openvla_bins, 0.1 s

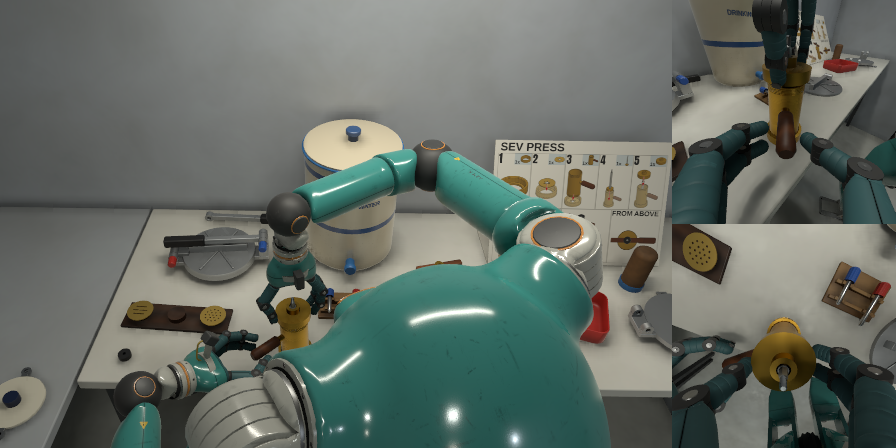R -81 164 1012, -2 77 64, 91 -26 33, 60, tips 0 -40 145, 12 38 147, -12 37 147. L -148 241 1004, 70 -12 71, 66 49 -57, 33, tips 0 26 145, 12 -24 146, -12 -24 146. Base. Camera 906, 1 -77 -64

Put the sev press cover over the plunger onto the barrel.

128 131 130 128 128 128 91 128 128 128 128 128 128 128 128 128 128 128 128 128 128 128 68 128 128 128 128 128 128 128 128 128 128 128 128
